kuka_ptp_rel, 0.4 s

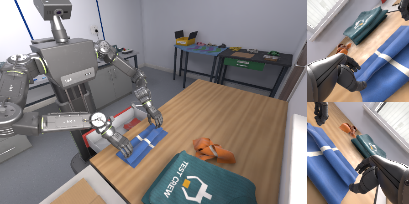R joints 72 33 -102 98 28 -51 75, 552 -64 838, 8 4 -100, 96 28 9, 37, tips 13 15 104, 18 65 105, 4 65 105, -11 66 103, -23 68 92. L joints 31 36 -46 103 21 -71 45, 543 162 839, 2 0 -100, -100 5 -2, 36, tips 12 -15 105, 17 -63 105, 4 -64 105, -10 -65 102, -23 -66 92. Torso joints 741. Base. Camera 964 -322 1412, -55 64 -54, 77 64 -3

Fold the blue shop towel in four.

R: PTP_REL {A1 -2.38, A2 -5.35, A3 1.63, A4 -4.43, A5 0.74, A6 -7.85, A7 5.29}
R: GRIP(37.4)
R: SET_thumb({thumb_x 0.3, thumb_y -4.3, thumb_z 0.0})
R: SET_index({index_x 0.0, index_y 1.2, index_z 0.0})
R: SET_ring({ring_x 0.0, ring_y -1.0, ring_z 0.0})
L: PTP_REL {A1 -0.95, A2 -0.58, A3 -0.67, A4 -2.11, A5 -0.90, A6 3.04, A7 -0.81}
L: GRIP(34.2)
L: SET_thumb({thumb_x 0.1, thumb_y 3.5, thumb_z 0.1})
L: SET_index({index_x 0.0, index_y -1.9, index_z 0.0})
L: SET_middle({middle_x 0.0, middle_y 1.3, middle_z 0.0})
L: SET_ring({ring_x 0.0, ring_y 1.2, ring_z 0.0})
L: SET_little({little_x 0.1, little_y 2.0, little_z 0.0})
